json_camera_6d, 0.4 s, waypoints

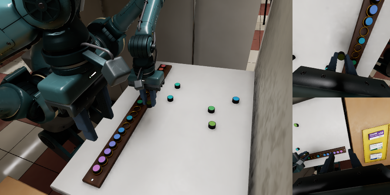R -85 45 360, 12 76 63, -40 62 -67, 44. L 10 14 709, 12 77 62, -91 -17 38, 22. Base. Camera 532, -12 -76 -63
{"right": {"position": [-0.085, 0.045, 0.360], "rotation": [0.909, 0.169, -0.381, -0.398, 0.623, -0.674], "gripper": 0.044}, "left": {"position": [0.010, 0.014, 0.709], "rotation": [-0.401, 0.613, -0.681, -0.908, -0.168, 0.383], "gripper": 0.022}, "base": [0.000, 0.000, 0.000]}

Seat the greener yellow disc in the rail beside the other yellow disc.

{"right": {"position": [-0.084, 0.045, 0.360], "rotation": [0.908, 0.171, -0.383, -0.400, 0.622, -0.673], "gripper": 0.044}, "left": {"position": [0.007, -0.042, 0.780], "rotation": [-0.401, 0.609, -0.684, -0.909, -0.171, 0.380], "gripper": 0.015}, "base": [-0.001, 0.000, 0.000]}
